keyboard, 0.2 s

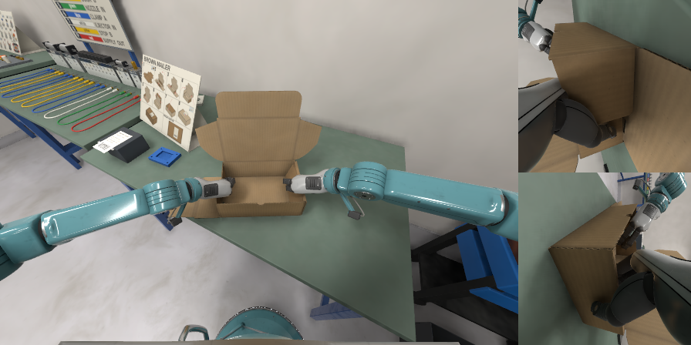R 125 450 345, -2 76 65, -100 -1 -2, 14, tips 15 35 123, 21 65 124, 4 63 125. L -120 471 364, -1 63 77, -100 1 -2, 0, tips 14 -40 124, 21 -52 124, 2 -51 125. Base. Head 0 49. Camera 1301, 0 75 66, 100 0 0

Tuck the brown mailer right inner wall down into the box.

R> a1 f4 w1 i1 x14 thumb 0 2 0 index 0 -1 -1
